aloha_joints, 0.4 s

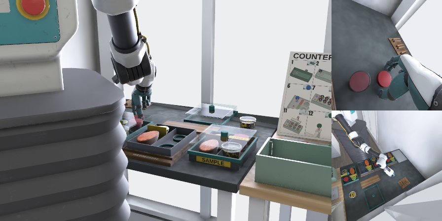R joints 37 19 43 18 -44 -5, 601 -429 14, 0 0 -100, 99 -17 0, 61, tips 15 9 124, 24 84 125, 7 84 125, -10 40 66, -22 39 59. Torso joints 392. Base. Camera -701 4 439, 88 -37 -28, -39 -92 -2
[0.647, 0.325, 0.758, 0.319, -0.777, -0.091, 0.63, 0.015, 0.009, 0.124, 0.024, 0.084, 0.125, 0.007, 0.084, 0.125, -0.010, 0.040, 0.066, -0.022, 0.039, 0.059, 0.392, 0.000, 0.000, 0.000]

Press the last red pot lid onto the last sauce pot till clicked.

[0.648, 0.325, 0.754, 0.319, -0.774, -0.092, 0.38, 0.015, 0.022, 0.124, 0.024, 0.072, 0.125, 0.007, 0.072, 0.125, -0.010, 0.040, 0.066, -0.021, 0.039, 0.060, 0.391, 0.000, 0.000, 0.000]
